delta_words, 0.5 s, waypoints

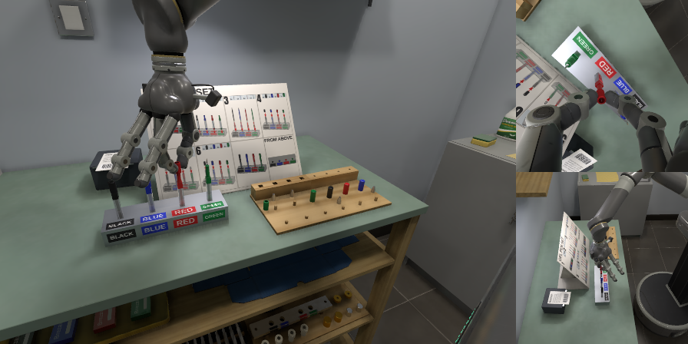R -166 236 498, -3 100 -8, -38 -8 -92, 7, tips 0 -18 176, 30 125 157, 0 13 179, -30 125 157. Camera 389, 1 46 89, 100 -3 0

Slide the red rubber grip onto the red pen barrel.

R down 20 tipnear 1 tipleft 1 close 7t500509497i500500500m500485495r500501501
